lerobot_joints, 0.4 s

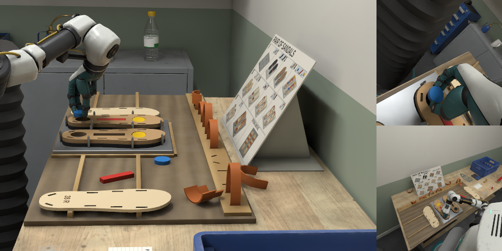R joints -9 52 133 87 -90 -61, 269 -240 73, 0 -1 -100, -16 99 -1, 31, tips 15 25 124, 23 71 125, 6 71 125, -10 42 56, -22 42 51. Torso joints 444. Base. Camera -150 -1838 525, 40 87 -29, 91 -41 3
{"j1.pos": -9.5, "j2.pos": 52.0, "j3.pos": 132.6, "j4.pos": 87.1, "j5.pos": -90.0, "j6.pos": -60.6, "grip.pos": 32, "thumb_x.pos": 15.4, "thumb_y.pos": 25.4, "thumb_z.pos": 123.8, "index_x.pos": 23.3, "index_y.pos": 71.3, "index_z.pos": 125.3, "middle_x.pos": 6.2, "middle_y.pos": 70.9, "middle_z.pos": 124.8, "ring_x.pos": -10.4, "ring_y.pos": 42.3, "ring_z.pos": 56.2, "little_x.pos": -21.8, "little_y.pos": 41.6, "little_z.pos": 50.6, "t1.pos": 444.1, "forward.pos": 0.0, "left.pos": 0.0, "turn_left.pos": 0.0}

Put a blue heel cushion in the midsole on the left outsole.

{"j1.pos": -8.8, "j2.pos": 50.1, "j3.pos": 131.3, "j4.pos": 86.3, "j5.pos": -91.7, "j6.pos": -61.9, "grip.pos": 17, "thumb_x.pos": 16.4, "thumb_y.pos": 37.4, "thumb_z.pos": 120.8, "index_x.pos": 22.5, "index_y.pos": 64.3, "index_z.pos": 124.0, "middle_x.pos": 6.1, "middle_y.pos": 64.9, "middle_z.pos": 122.9, "ring_x.pos": -10.6, "ring_y.pos": 42.5, "ring_z.pos": 56.1, "little_x.pos": -21.1, "little_y.pos": 40.8, "little_z.pos": 51.0, "t1.pos": 444.1, "forward.pos": 0.0, "left.pos": 0.1, "turn_left.pos": 0.0}
